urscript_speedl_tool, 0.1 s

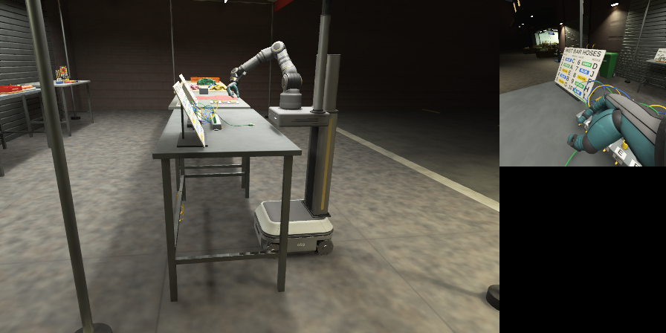R -87 200 2045, 41 73 -55, -80 0 -60, 13, tips 13 21 104, 13 58 106, 5 36 62. Base. Camera 1203, 1 31 95, 100 -2 0

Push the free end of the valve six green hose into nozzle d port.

speedl(in_tool([-0.021, -0.021, 0.082, 0.67, 0.03, -0.59]), a=5)
rq_move(213)
set_thumb([0.000, 0.000, 0.000])
set_index([0.000, 0.000, 0.000])
set_middle([0.000, 0.000, 0.000])
set_base([0.000, 0.000, 0.00])
